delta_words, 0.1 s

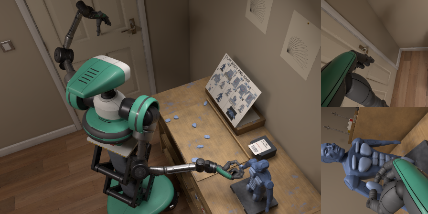R 313 1411 817, 92 -20 35, 40 34 -85, 6, tips 18 32 106, 18 61 108, 6 45 63, -10 43 56, -22 41 51. L -436 1004 1579, 0 100 0, -47 0 -88, 96, tips 15 12 123, 21 -106 124, 4 -106 125, -13 -107 122, -28 -104 102. Base. Camera 1633, -6 74 67, 100 9 0

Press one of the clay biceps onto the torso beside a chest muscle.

R right 5 down 2 near 1 tipaway 2 cw 5 tipright 2 close 6t499503498i501493497m500500500r499501499l501500501 L right 0 B500500500
